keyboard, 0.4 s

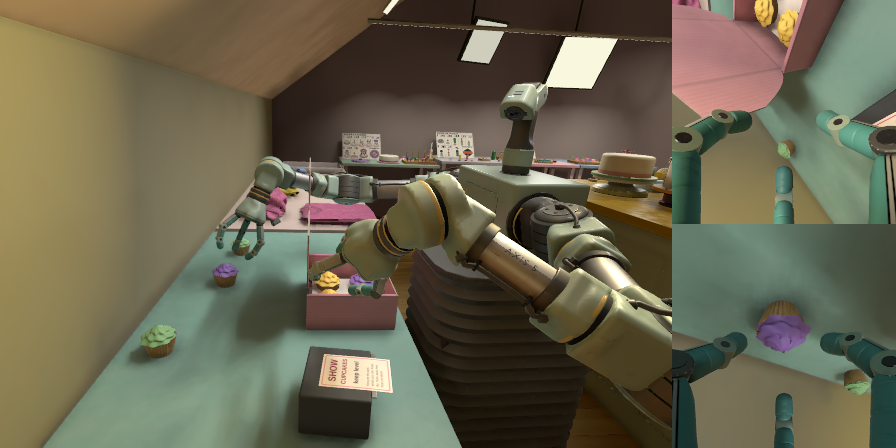R -269 378 930, -37 87 -33, 25 -25 -94, 74, tips 0 -45 147, 39 23 146, -39 23 146. L 14 261 556, -45 64 63, 69 69 -22, 66, tips 0 41 147, 35 -20 147, -36 -20 147. Base. Camera 480, 1 30 95, 100 -4 0

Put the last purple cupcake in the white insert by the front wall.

R> a11 f22 s6
